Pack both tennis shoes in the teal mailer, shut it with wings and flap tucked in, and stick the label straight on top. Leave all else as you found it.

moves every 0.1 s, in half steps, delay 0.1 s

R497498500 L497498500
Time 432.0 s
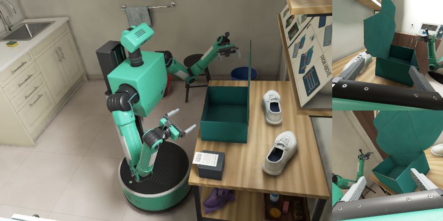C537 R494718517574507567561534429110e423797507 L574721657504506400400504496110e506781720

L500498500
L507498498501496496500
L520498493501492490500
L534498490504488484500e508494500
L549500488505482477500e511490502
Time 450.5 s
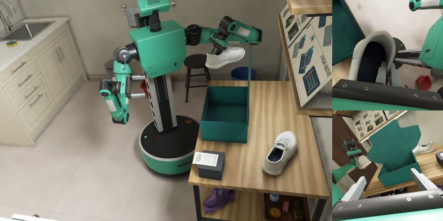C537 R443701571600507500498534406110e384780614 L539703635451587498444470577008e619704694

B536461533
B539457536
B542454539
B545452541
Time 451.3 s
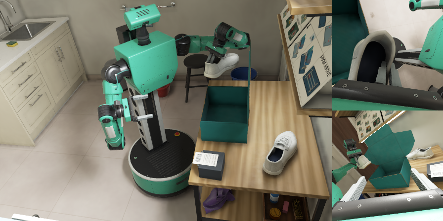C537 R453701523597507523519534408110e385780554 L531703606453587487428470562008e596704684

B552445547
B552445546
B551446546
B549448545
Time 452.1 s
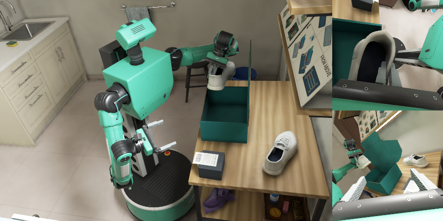C537 R476701472588507547542534416110e403780484 L530703573458587476414470541008e574704664

B536461533
B532465529
B527469526
B523474522
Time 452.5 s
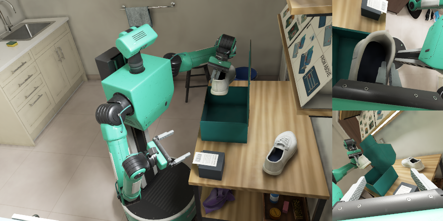C537 R488701455583507555550534420110e414780459 L533703561460587472411470533008e567704656

B519479518
B514484513
B509490508
B504495504
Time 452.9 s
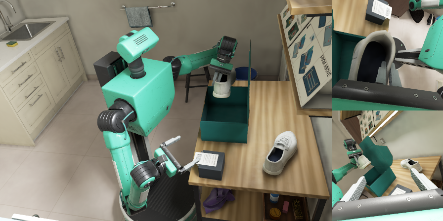C537 R494701447580507559554534423110e422780446 L534703555461587470409470529008e563704651

hold
hold
hold
hold
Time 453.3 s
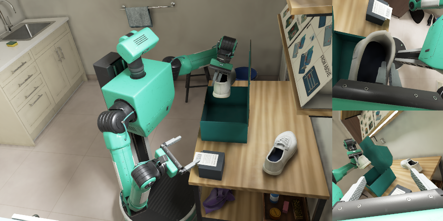C537 R495701447580507559554534423110e423780444 L534703555462587470409470529008e562704650

hold
hold
hold
L506506497
L514520494504498496500
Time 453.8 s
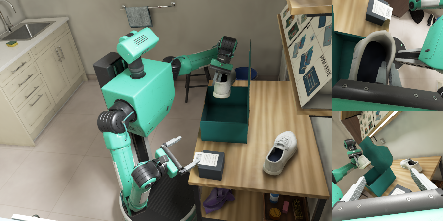C537 R495701447580507559554534423110e423780444 L534703555462587470409470529008e562704650

L525544488505498494500
L532562483507496490500
L530576484506492487500
L522576488505490486500
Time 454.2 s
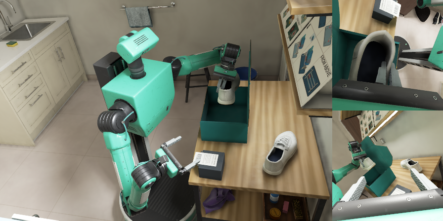C537 R495701447580507559554534423110e423780444 L540714552466590472407473526008e562708649

L511558494505492488500
L503536497504494490500
L499516499
hold
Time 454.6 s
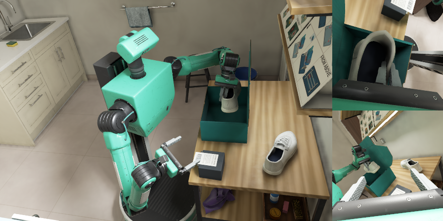C537 R495701447580507559554534423110e423780444 L542725550474592472404479521008e560711651

hold
L499496501
hold
hold
L499498501501498499500
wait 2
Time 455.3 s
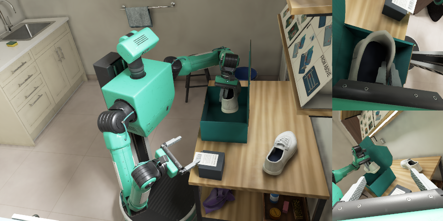C537 R495701447580507559554534423110e423780444 L542726550474592472404479520008e560711651

L497496503
hold
hold
L500510500
L503528497
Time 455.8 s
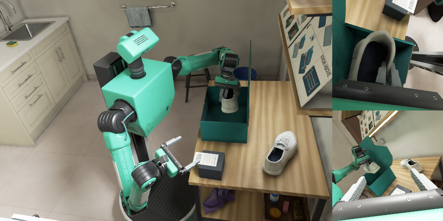C537 R495701447580507559554534423110e423780444 L542726550474592472404479520008e560711652

L507552495
L511570494
L513580495
L511582497
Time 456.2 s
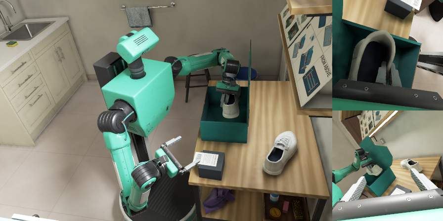C537 R495701447580507559554534423110e423780444 L544736549474592472404479520008e558714653

L510578498
L508574500
L506564500
L506556500
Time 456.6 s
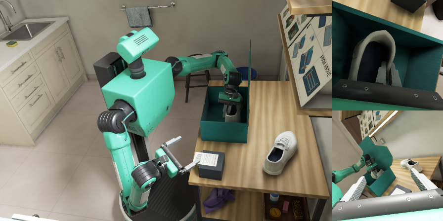C537 R495701447580507559554534423110e423780444 L546753548474592471404479520008e555719656

L506542500
L503532500
L500520500
L500514500501500499540
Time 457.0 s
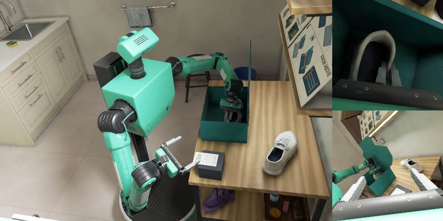C537 R495701447580507559554534423110e423780444 L547764548474592471404479520008e553722656

L500506500
hold
hold
hold
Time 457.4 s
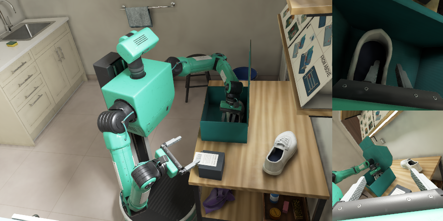C537 R495701447580507559554534423110e423780445 L547766548474592472404479520040e553723656

hold
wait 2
R509504502496498502460 L499488501
R523510507492498503460 L499474501
R546520512485496508460 L500454500
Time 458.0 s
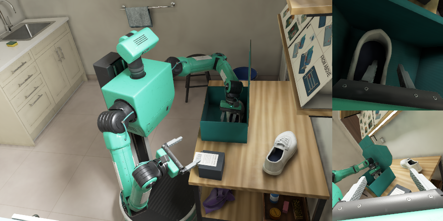C537 R496702447580509560554533423096e423779444 L547764548474593472404479520048e553723656

R565528518478494509460 L500438500499500501500
R582536523471492511470 L503424508494500500500
R592540527467494513500e551472474 L504416520492500500500
R595542530465494514500e558470478 L506414538486498501500
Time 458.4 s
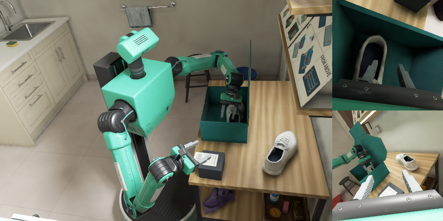C537 R511708451575525561556524421070e428776439 L548751549474592470404480520048e554719657

R595542533465494514500e560468479 L511416550480498501500
R595542533464496513500e560466479 L513418563475496501500
R595542533464498513500e564464483 L514418567472494501500
R595540533464498513500e569462490 L514416570470494503500
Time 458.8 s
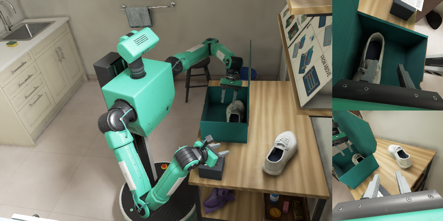C537 R532718458569547554558509419040e440769435 L551734560475586456404482520048e544702672

R595540533464496513500 L514416570470492500500e378362565
R595540530465496514500 L510416569470490497500
R595540530465496514500 L502416569470488497500
R595536530464496513500 L490418570470488494500
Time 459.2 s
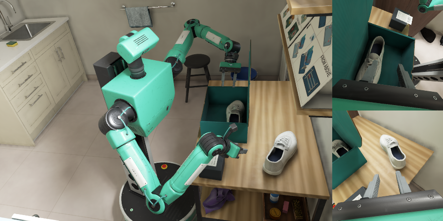C537 R552726464562566542560495420040e455761433 L555717575479574437402487517048e518674687

R595536530464496513500e581448518 L479422567471486490500
R595536530465496514500e582446526 L469430558475486488500
R595538527465494514500e582442532 L464440548480486490500
R596538525465494514500 L469458531485488492500
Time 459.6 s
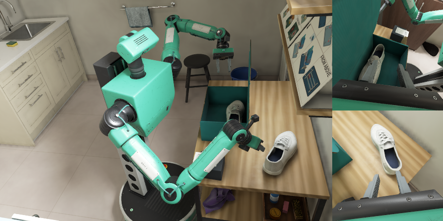C537 R573735471553581526564481426040e471750436 L551701588491562422400496509048e488665693

R593538526467496516500 L477474517491492495500
R585534523468496514500 L489488506
R573530521472496513500 L494496503
R552520515479496508500 L496498499
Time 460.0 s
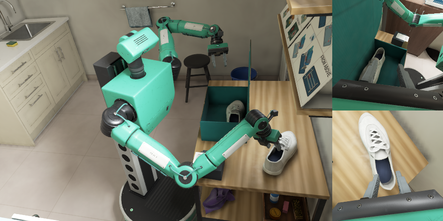C537 R591743476542590507570473434040e487736444 L547697592497557418400500504048e474667694

R532512510487498505500
R513504504
hold
hold
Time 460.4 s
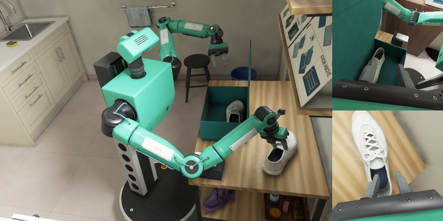C537 R598746477539592501572470437040e494729450 L547697592497557418400500504048e474667694

hold
hold
L497498500
R497496500
R496494499
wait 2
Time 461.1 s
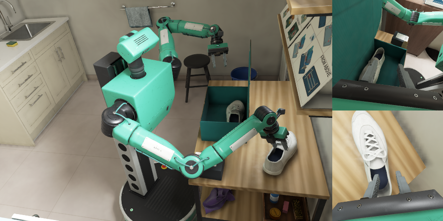C537 R598745477539592501572470437040e494729450 L547697592496557418400499504048e474667694

hold
R500510497
R504526493500498500500
R508546488e496518510
R511558485e496522513
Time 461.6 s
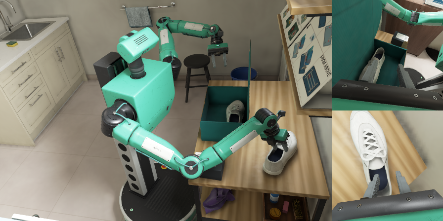C537 R599749477539592501572470438040e494730450 L547697592496557418400499504048e474667694

R511562488
R511558488
R507544493
R504528496
